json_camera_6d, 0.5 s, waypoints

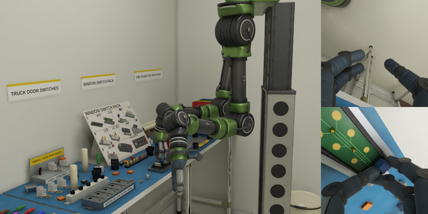R -3 257 1670, 2 96 -29, 44 -27 -86, 0, tips 0 -1 139, 12 26 149, -12 -1 140. L 63 285 1216, 1 99 16, 5 16 -99, 29, tips 0 24 145, 12 -23 146, -12 -23 146. Base. Camera 545, -1 -99 -16
{"right": {"position": [-0.003, 0.257, 1.670], "rotation": [0.899, 0.112, 0.424, 0.438, -0.272, -0.857], "gripper": 0.000, "thumb": [0.000, -0.001, 0.139], "index": [0.012, 0.026, 0.149], "middle": [-0.012, -0.001, 0.140]}, "left": {"position": [0.063, 0.285, 1.216], "rotation": [0.999, -0.019, 0.046, 0.048, 0.157, -0.986], "gripper": 0.029, "thumb": [0.000, 0.024, 0.145], "index": [0.012, -0.023, 0.146], "middle": [-0.012, -0.023, 0.146]}, "base": [0.000, 0.000, 0.000]}

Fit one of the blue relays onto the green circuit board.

{"right": {"position": [-0.003, 0.256, 1.669], "rotation": [0.899, 0.113, 0.424, 0.438, -0.272, -0.857], "gripper": 0.019, "thumb": [0.000, -0.019, 0.146], "index": [0.012, 0.018, 0.147], "middle": [-0.012, 0.019, 0.148]}, "left": {"position": [0.063, 0.285, 1.216], "rotation": [0.999, -0.019, 0.046, 0.048, 0.156, -0.987], "gripper": 0.029, "thumb": [0.000, 0.024, 0.145], "index": [0.012, -0.023, 0.146], "middle": [-0.012, -0.023, 0.146]}, "base": [0.000, 0.000, 0.000]}
